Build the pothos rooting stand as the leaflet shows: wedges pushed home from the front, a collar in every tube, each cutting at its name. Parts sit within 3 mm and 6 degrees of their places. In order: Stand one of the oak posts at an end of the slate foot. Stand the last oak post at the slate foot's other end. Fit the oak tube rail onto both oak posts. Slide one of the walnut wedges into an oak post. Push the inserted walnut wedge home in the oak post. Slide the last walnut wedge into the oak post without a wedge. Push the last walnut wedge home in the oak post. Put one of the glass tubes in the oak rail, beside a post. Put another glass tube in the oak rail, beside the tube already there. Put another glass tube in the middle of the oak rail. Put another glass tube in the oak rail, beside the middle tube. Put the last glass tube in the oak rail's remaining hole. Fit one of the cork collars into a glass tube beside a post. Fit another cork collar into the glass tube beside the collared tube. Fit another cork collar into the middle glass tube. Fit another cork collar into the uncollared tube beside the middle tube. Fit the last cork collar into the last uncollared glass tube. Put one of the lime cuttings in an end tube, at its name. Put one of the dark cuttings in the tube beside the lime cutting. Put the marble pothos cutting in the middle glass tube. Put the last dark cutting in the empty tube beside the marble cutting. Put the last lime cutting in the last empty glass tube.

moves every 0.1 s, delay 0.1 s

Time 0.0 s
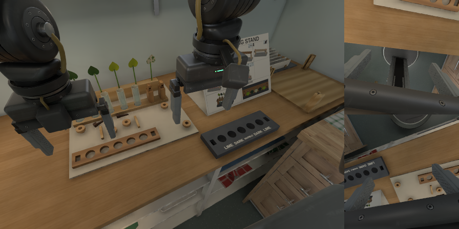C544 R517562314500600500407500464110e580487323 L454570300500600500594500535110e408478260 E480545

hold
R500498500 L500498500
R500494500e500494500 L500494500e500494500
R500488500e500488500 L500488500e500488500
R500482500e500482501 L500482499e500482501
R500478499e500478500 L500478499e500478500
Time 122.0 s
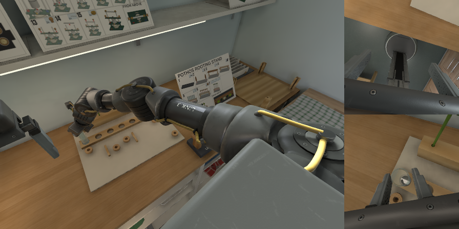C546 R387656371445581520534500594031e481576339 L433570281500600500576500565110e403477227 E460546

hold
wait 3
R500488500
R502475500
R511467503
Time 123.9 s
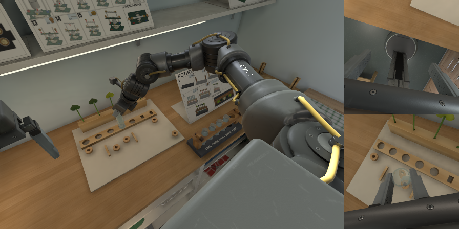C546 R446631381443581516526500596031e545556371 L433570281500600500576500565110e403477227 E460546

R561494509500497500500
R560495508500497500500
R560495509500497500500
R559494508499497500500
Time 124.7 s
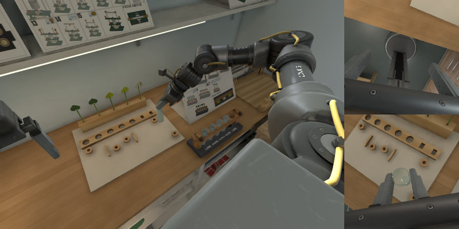C546 R490626388442581511520500598031e591553361 L433570281500600500576500565110e403477227 E460546

R559491509
R559492509500498500500
R559492509500498500500
R559493509500497500500
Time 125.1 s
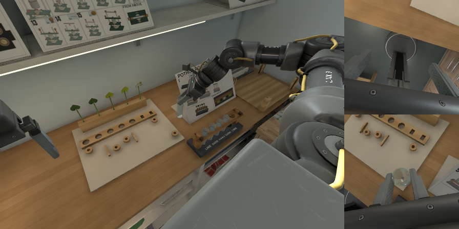C546 R517622392442581509516500599031e607553350 L433570281500600500576500565110e403477227 E460546

R559493509500497500500
R559495509
R559496509500498499500
R559497509500497499500
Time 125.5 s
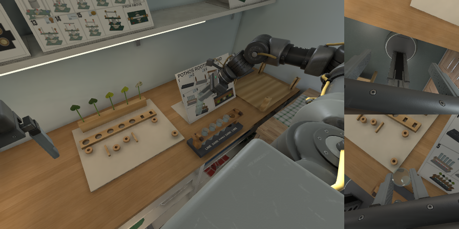C546 R537620396441581508513500599031e617554340 L433570281500600500576500565110e403477227 E460546

R559499509
R559503509500498500500
R559507509500498500500
R555513508500497500500
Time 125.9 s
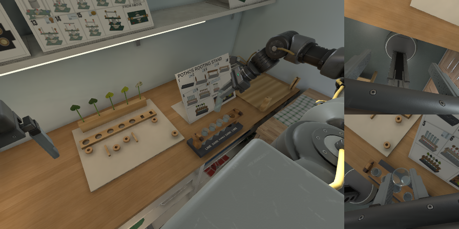C546 R564621400441581506509500600031e622554336 L433570281500600500576500565110e403477227 E460546

R548520507
R533526505500498499500
R518526503
R507517501
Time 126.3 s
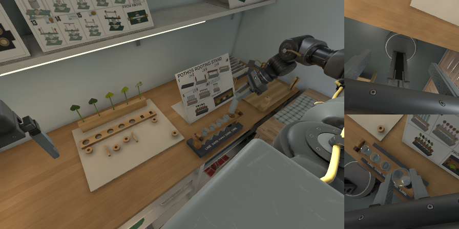C546 R578628402441581504507500600031e620554338 L433570281500600500576500565110e403477227 E460546

R502507500
hold
hold
hold
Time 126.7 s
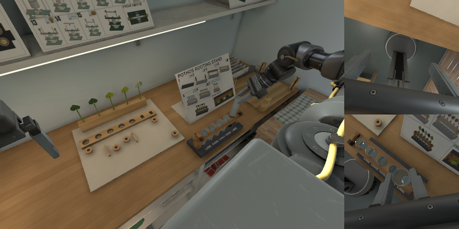C546 R579632402441581504506500600031e620554338 L433570281500600500576500565110e403477227 E460546

R499501500
R499504500501501500500
R499508499
R500512499
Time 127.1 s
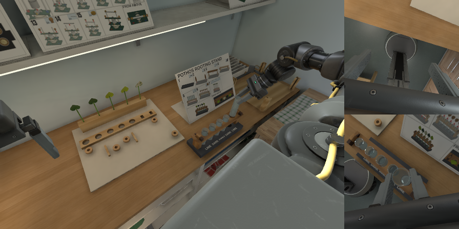C546 R579633402442581505507499600031e620554337 L433570281500600500576500565110e403477227 E460546

R500519499
R500527500
R500531500
R500531500
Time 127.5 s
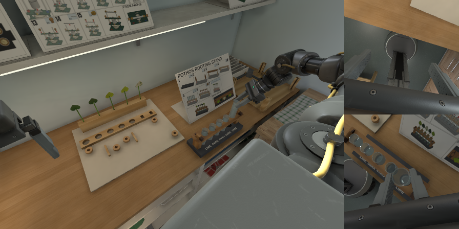C546 R579643402441581505507499600031e618556340 L433570281500600500576500565110e403477227 E460546

R500525500
R500519499
R500514499
R501510499
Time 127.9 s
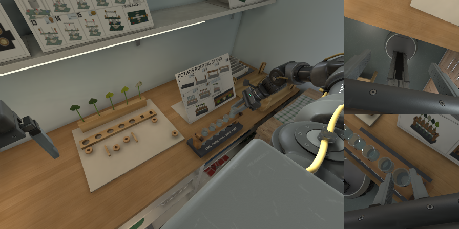C546 R579652402441581505507499600031e616558342 L433570281500600500576500565110e403477227 E460546

R500505500
R500502500
hold
hold
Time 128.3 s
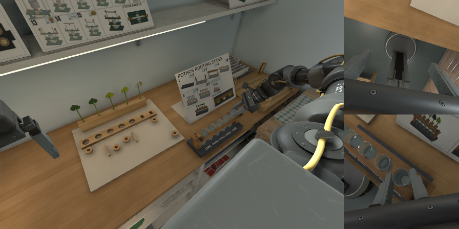C546 R579653402441581505507499600031e615558342 L433570281500600500576500565110e403477227 E460546

hold
R499504500
R499508500
R499509500
R500507500
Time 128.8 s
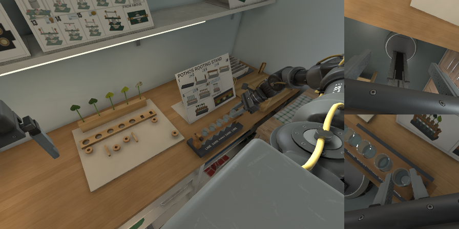C546 R579656402441581505507499600031e614559343 L433570281500600500576500565110e403477227 E460546

R500504500
R500501500500500500513
hold
hold
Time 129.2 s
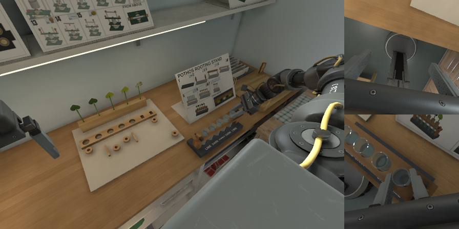C546 R579657402441581505507499600031e614559344 L433570281500600500576500565110e403477227 E460546

hold
R500498500
R504489500
R508480499
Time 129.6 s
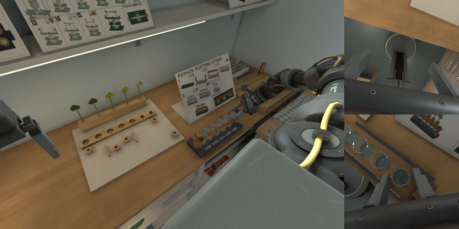C546 R579656402441581505507499600044e614559343 L433570281500600500576500565110e403477227 E460546

R506476497
R498478495500500500506
R481480492500501499500
R465482490499502499500
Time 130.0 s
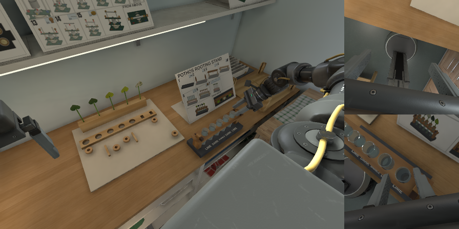C546 R580648401442581506508499600049e619556339 L433570281500600500576500565110e403477227 E460546

R452487487499502500500
R445493486499503500500
R443501487500503501500
R443508489500504501500
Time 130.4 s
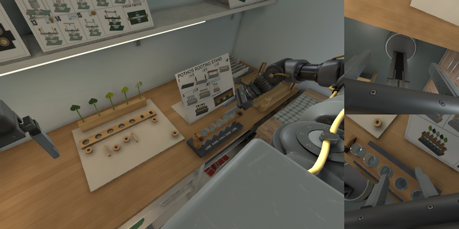C546 R561644396443582507511500599050e620555338 L433570281500600500576500565110e403477227 E460546

R444514489500503501500
R444516490500503500500
R444517489500502500500
R445518489500502500500e472507527
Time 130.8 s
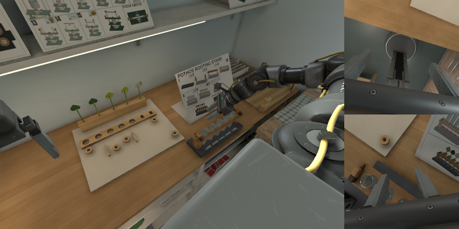C546 R536650391443581510516500599050e612558346 L433570281500600500576500565110e403477227 E460546

R445520489500502500500
R447521492500502499500
R450528491499502499500
R455532493
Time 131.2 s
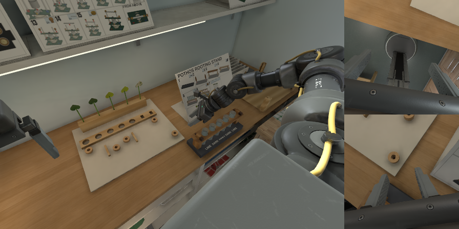C546 R517657388443582510518500598050e597562357 L433570281500600500576500565110e403477227 E460546

R467532495500501500500
R479528498
R491518499
hold
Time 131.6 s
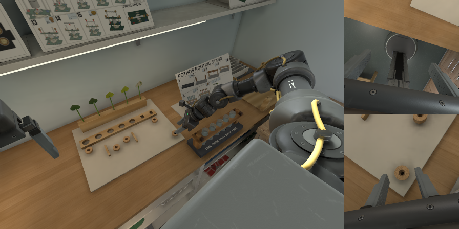C546 R505670386444582511519501598050e586569361 L433570281500600500576500565110e403477227 E460546

hold
hold
R500500500
R498504500
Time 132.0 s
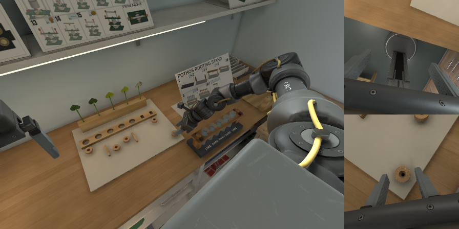C546 R505670386444582511519500598050e586569362 L433570281500600500576500565110e403477227 E460546

R496511500
R495516500
R495518500
R497515500
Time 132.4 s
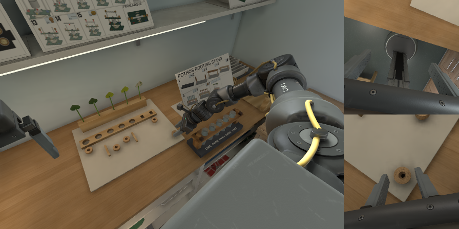C546 R503676386444582511519500598050e583573362 L433570281500600500576500565110e403477227 E460546

R498509500
R499505500
hold
hold
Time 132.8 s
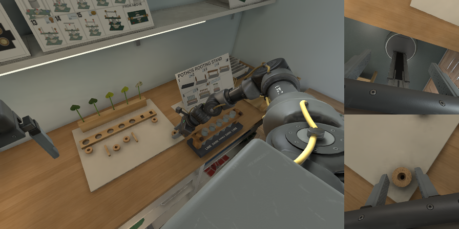C546 R503678386444582511519500598050e581574362 L433570281500600500576500565110e403477227 E460546

hold
R500499500500501500476
hold
hold
hold
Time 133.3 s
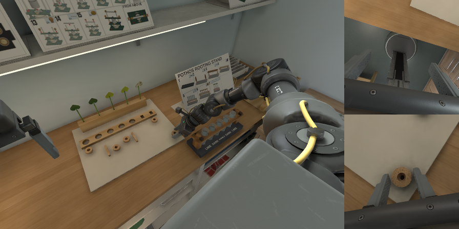C546 R503678386444582511520500598035e581574362 L433570281500600500576500565110e403477227 E460546

hold
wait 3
R501488500
R503474499
R510460496500499500500
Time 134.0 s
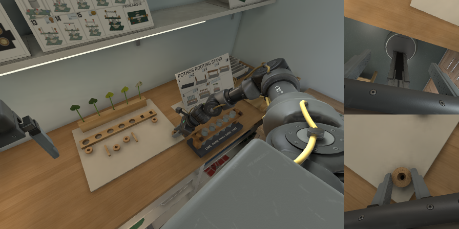C546 R503675386444582512520500598035e584572362 L433570281500600500576500565110e403477227 E460546

R518453492
R525450489500499500500
R529451487500498500500
R533454486
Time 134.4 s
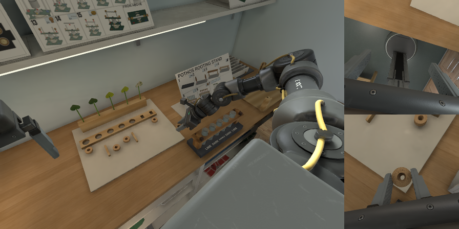C546 R510657383444582512519500598035e599561356 L433570281500600500576500565110e403477227 E460546

R537458486
R541466484499499500500
R544476482499498500500
R543492483
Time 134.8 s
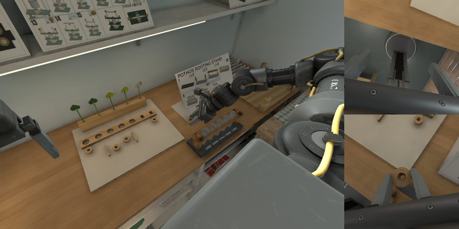C546 R528641377443582510517500599035e616556342 L433570281500600500576500565110e403477227 E460546

R537506486500498500500
R525518491
R512521497
R503516500
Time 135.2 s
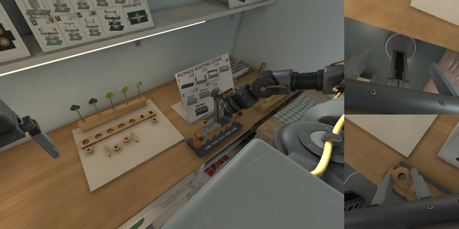C546 R538644373443582509515500599035e621555336 L433570281500600500576500565110e403477227 E460546

hold
hold
hold
hold
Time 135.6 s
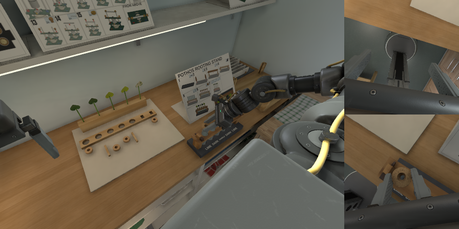C546 R539647373443582509515500599035e621555336 L433570281500600500576500565110e403477227 E460546

hold
R500502499
R500505498
R500507498
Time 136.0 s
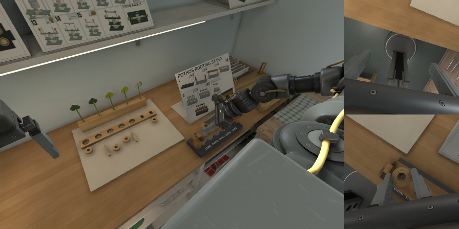C546 R539648373443582509516500599035e621556336 L433570281500600500576500565110e403477227 E460546

R500507499
R501507500
R500507500
R500506500
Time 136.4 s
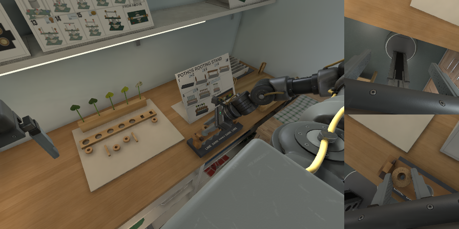C546 R539651373443582509516500599035e620556338 L433570281500600500576500565110e403477227 E460546

R500505500
R500503500
hold
hold
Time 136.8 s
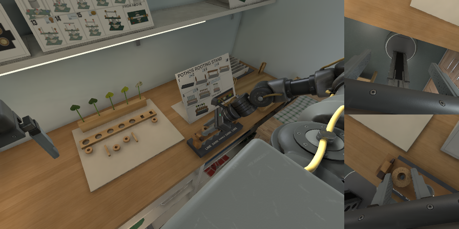C546 R539652372443582509516500599035e619556338 L433570281500600500576500565110e403477227 E460546

R500501500499500500511
hold
hold
hold
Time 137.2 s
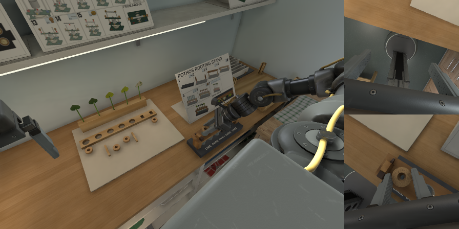C546 R539653372443582508516501599046e619556338 L433570281500600500576500565110e403477227 E460546

R501494500
R503484499
R502477501e509498488
R498477504e505500491
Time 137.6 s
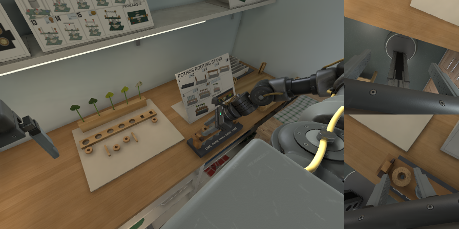C546 R540649372443582508516501599046e622555336 L433570281500600500576500565110e403477227 E460546

R485479512501501500504
R472483521
R460490527500501500500
R454497530499501500500
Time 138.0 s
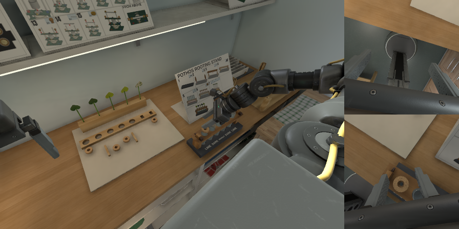C546 R532641378443582510517500599050e616556342 L433570281500600500576500565110e403477228 E460546

R452503529500502500500
R452509527
R454515525500501499500
R453518524500501499500e448506533
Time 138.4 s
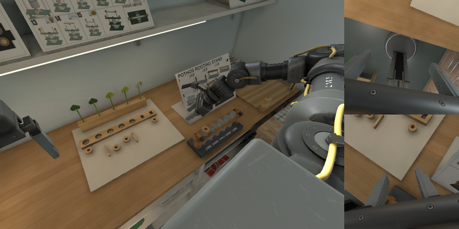C546 R514643389443582510518500598050e599558356 L433570281500600500576500565110e403477227 E460546

R453520525
R453519527501501500500
R455521526
R457523525
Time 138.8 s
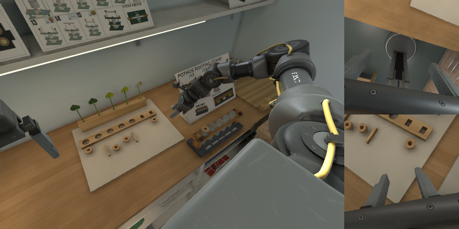C546 R495651399444582510519501598050e579562366 L433570281500600500576500565110e403477227 E460546

R459527525
R462532523
R470533518
R480532511
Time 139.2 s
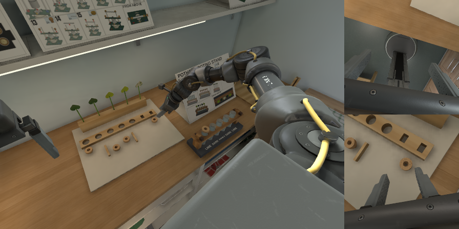C546 R477664409444582510519501598050e558571369 L433570281500600500576500565110e403477227 E460546

R490523505
R497512501
hold
hold
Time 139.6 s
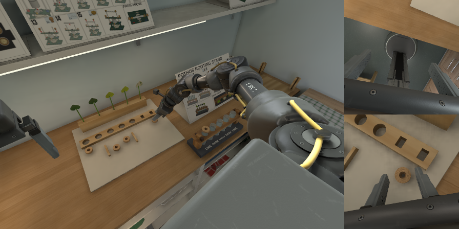C546 R475670410444582511519500598050e552576368 L433570281500600500576500565110e403477227 E460546

hold
R498507501
R496515501
R495519500
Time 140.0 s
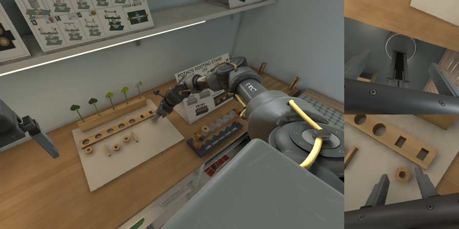C546 R474673411444582511519500598050e551578368 L433570281500600500576500565110e403477227 E460546

R496517500501501501500
R497511500501501501500
R500507500
R499502500
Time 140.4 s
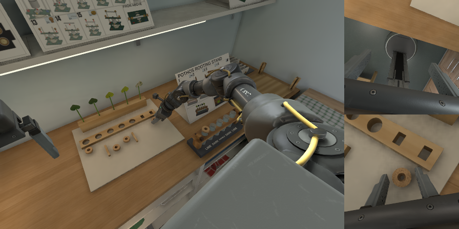C546 R473678411443582512520500598050e548582367 L433570281500600500576500565110e403477227 E460546

hold
hold
R500500500500500500476
hold
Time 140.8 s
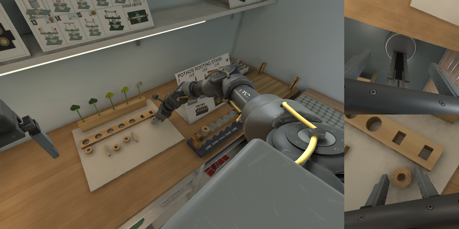C546 R473678411443582512520500598050e548582367 L433570281500600500576500565110e403477227 E460546

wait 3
R500500500
hold
hold
R501488499
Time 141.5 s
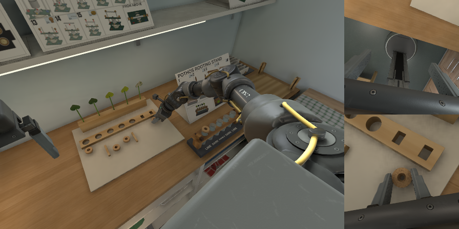C546 R473678411443582512520500598035e548582367 L433570281500600500576500565110e403477227 E460546

R504475498
R515464494
R528463488
R539462484499499500500e551467499
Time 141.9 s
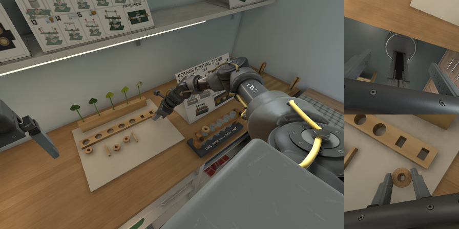C546 R480665408443582512520499598035e559573368 L433570281500600500576500565110e403477227 E460546

R545465481
R548469480
R549473478500498500500
R549474478
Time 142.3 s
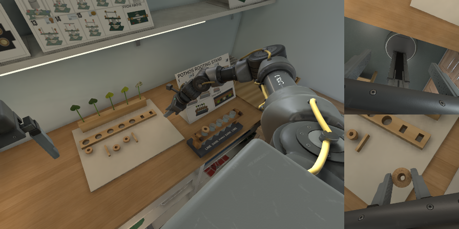C546 R499653400443582512519499598035e581563365 L433570281500600500576500565110e403477227 E460546

R550474478
R551475478499499500500
R552475478499498500500
R551477479
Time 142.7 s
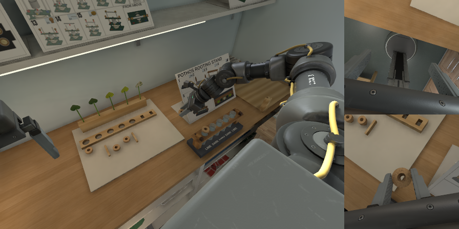C546 R519643392443582511517499598035e602558354 L433570281500600500576500565110e403477227 E460546

R552480479
R553487478499499500500
R554495478
R549506480e529501466
